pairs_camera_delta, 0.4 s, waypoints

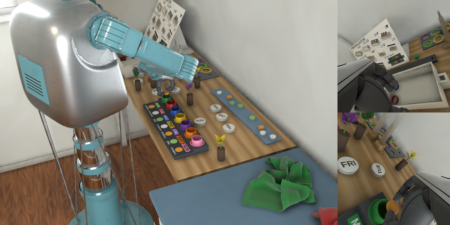R -9 -84 1912, 8 85 51, 75 -39 54, 10, tips 17 28 107, 18 63 108, 6 44 68. L -293 -408 2137, 8 85 52, -66 43 -62, 47, tips 15 -16 125, 21 -78 126, 4 -78 126. Base. Camera 983, -8 -85 -52

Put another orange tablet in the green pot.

R: position x=+1 y=+2 z=+3 rotation rx=+0.3 ry=-0.1 rz=+0.0 grip=-3 thumb thumb_x=+0 thumb_y=+1 thumb_z=-1 index index_x=+0 index_y=-3 index_z=-1 middle middle_x=+0 middle_y=+0 middle_z=+0 | L: position x=+0 y=+0 z=+0 grip=-1 thumb thumb_x=+0 thumb_y=+1 thumb_z=+0 index index_x=+0 index_y=+0 index_z=+0 middle middle_x=+0 middle_y=+0 middle_z=+0 | base forward=+0 left=+0 turn_left=+0.0
